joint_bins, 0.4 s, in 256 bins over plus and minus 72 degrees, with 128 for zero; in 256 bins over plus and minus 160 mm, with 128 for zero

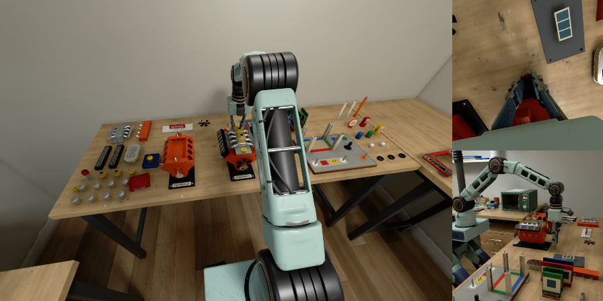R joints 1 46 -4 69 3 65 -5, 641 -30 855, -1 0 -100, 0 -100 0, 22. Torso joints 252. Base. Camera 0 123 1391, 70 -11 -71, -15 -99 0

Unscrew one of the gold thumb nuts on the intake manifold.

128 128 128 128 128 128 128 71 128 128 128 128
